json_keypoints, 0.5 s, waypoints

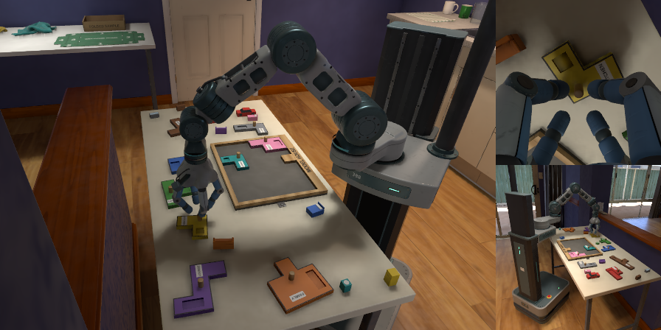R 505 -344 67, 0 0 -100, -54 -84 0, 36, tips 0 -28 157, 28 0 157, 0 28 157, -28 0 157. Base. Camera 1063 204 729, -68 -47 -56, -58 81 3
{"arm": {"points": [504.3, -343.9, 186.9, 519.9, -320.4, 66.9, 489.4, -367.9, 66.9], "thumb": [0.0, -27.7, 156.9], "index": [28.1, 0.0, 157.3], "middle": [0.0, 27.8, 157.1], "ring": [-28.1, 0.0, 157.1]}, "base": [0.0, 0.0, 0.000]}

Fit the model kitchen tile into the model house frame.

{"arm": {"points": [504.0, -344.9, 160.7, 516.9, -325.4, 40.7, 491.7, -364.8, 40.7], "thumb": [0.0, -22.3, 156.9], "index": [21.5, 0.0, 157.3], "middle": [0.0, 22.2, 157.2], "ring": [-22.6, 0.0, 157.1]}}
